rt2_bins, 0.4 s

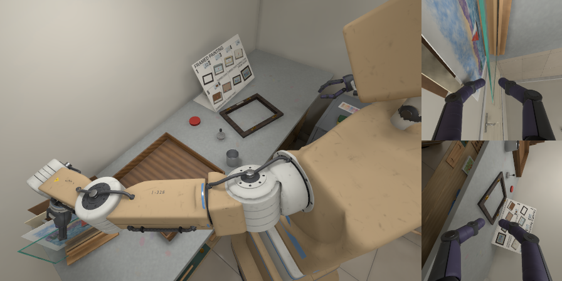R 478 -380 176, 38 76 -53, 23 47 85, 24, tips 0 -21 146, 0 20 147. L 285 833 185, -6 56 -83, -98 -20 -7, 23, tips 0 20 146, 0 -20 147. Base. Camera -98 384 872, 60 -17 -78, -36 -93 -7

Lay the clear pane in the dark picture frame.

0 128 128 128 128 128 128 206 128 128 128 128 128 128 128 128 128 128 128 128 225 128 124 128 128 132 128 128 128 128
